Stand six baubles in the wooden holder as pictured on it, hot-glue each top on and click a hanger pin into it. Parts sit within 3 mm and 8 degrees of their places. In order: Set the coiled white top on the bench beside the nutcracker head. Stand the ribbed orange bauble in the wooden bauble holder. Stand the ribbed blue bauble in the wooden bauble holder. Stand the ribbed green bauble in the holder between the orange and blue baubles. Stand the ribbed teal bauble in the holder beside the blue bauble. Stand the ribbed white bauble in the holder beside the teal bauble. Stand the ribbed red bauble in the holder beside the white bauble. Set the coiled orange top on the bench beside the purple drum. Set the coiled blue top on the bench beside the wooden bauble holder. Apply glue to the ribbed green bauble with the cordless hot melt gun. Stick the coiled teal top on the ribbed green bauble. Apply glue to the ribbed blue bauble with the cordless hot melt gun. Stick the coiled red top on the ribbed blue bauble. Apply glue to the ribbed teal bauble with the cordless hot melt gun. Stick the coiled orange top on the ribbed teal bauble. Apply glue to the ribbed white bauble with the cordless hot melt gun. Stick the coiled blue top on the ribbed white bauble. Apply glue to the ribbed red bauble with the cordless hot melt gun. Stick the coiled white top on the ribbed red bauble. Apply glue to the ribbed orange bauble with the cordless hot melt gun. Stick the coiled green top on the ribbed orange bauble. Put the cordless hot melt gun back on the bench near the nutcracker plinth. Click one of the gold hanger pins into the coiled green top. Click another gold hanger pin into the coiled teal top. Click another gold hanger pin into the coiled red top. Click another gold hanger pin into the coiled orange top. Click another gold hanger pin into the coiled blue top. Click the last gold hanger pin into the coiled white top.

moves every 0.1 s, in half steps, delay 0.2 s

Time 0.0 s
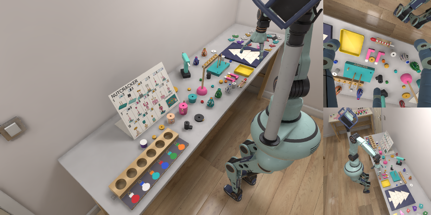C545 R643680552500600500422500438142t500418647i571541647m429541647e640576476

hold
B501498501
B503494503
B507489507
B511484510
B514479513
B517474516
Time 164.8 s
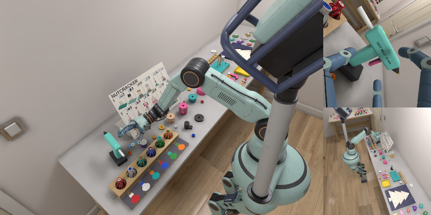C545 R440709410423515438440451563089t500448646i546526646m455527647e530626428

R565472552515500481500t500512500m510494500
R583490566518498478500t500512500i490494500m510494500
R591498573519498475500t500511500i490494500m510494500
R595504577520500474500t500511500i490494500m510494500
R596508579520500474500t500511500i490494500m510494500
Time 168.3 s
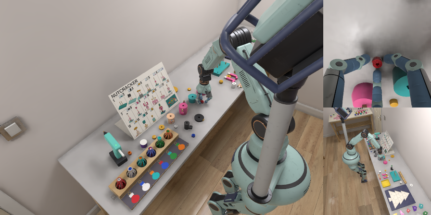C545 R556736504500600500407500535031t500476647i520511647m479512647e573606452

hold
R500500500t500506500i495497500m504497500
hold
Rt500506500i495497500m504497500
Rt500506500i495497500m505498500
Rt500506500i495497500m505498500
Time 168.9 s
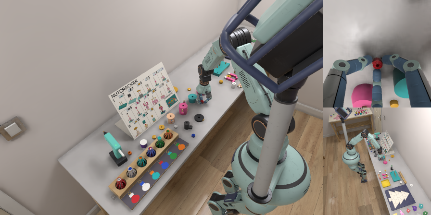C545 R556737504500600500407500536022t500481647i516509647m482510647e573606453

Rt500501499i498499499m501500499
Rt500502498i496498497m503498498
hold
Ri497498498
hold
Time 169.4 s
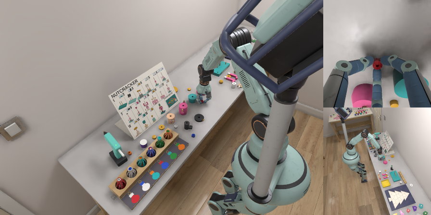C545 R556737504500600500407500536017t500484647i514508647m484509647e573606453

hold
R500466500
R499430498
R495402491
R486388480
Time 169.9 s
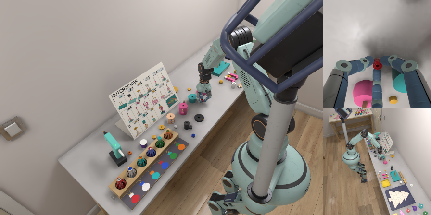C545 R556734504500600500407500536017t500484646i514508646m484509647e573604451

R464398456
R441418429
R427446409499500498500
R421470401
R419490398
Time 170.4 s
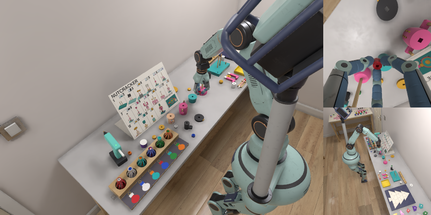C545 R546707492500600501407499536017t500484646i514508646m484509647e576589434

R417500399
R417504399
R415506395
R418506396
R419508398
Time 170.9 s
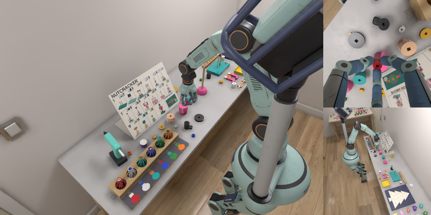C545 R524705464501600501407500536017t500484646i514508646m484509647e570583419

R417508399
R415508395
R415506395
R416508397
R416508397i498499499m503497498
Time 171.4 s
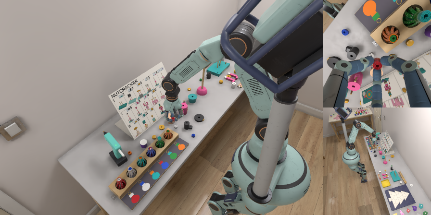C545 R502706436501600501407500536017t500484646i514508646m484509647e562584410

R416508397
R421506401
R429506413
R445506432
R462504452
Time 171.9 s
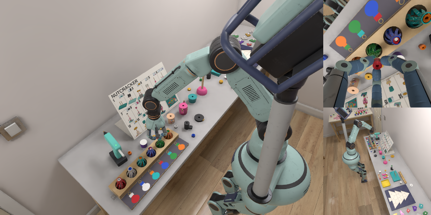C545 R483708411501600501407500536017t500484646i514508646m484508646e549590401

R481502476
hold
R498500501
hold
R500504500m503499499
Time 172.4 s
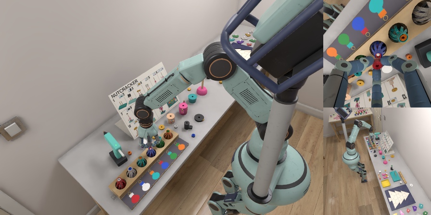C545 R474709400500600500407500536017t500484646i514508646m485508646e544593397

R497522499
R496538500
R496538500
R498528501
R500516500
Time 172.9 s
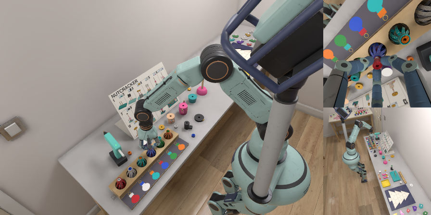C545 R474714400500600500407500536017t500484646i514508646m485508646e541595397

hold
hold
hold
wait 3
R500496500
R500492500
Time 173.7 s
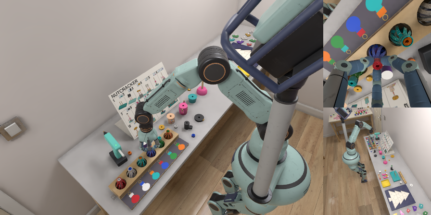C545 R473717400500600500407500536017t500484646i514508646m485508646e539597397

R501490502
hold
R503498501
hold
hold
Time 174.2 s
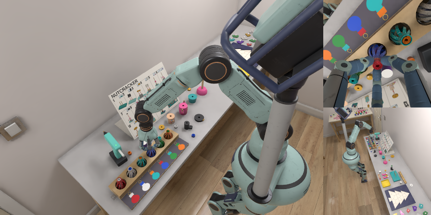C545 R474715400500600500407500536017t500484646i514508646m485509646e540596397

R500504500
R499508498
R497510499
R498506501
hold
R502502499
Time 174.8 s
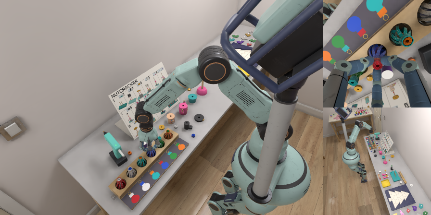C545 R474716400500600500407500536017t500484646i514508646m485509646e540597397

hold
R500502500
Rm502499499
Rt500501500i499499500m501500500
Rt500499500i501501500m499501500
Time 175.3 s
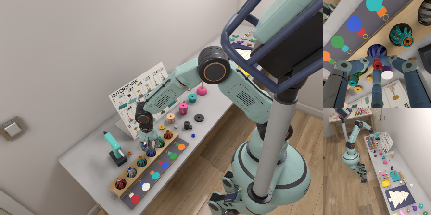C545 R474717400500600500407500536017t500484646i514508646m485509646e540597397

Rt500496500i503502500m497502500
Rt500494500i505503500m495502500
Rt500494500i505503500m495503500
Rm498501500
hold
Rt500499500
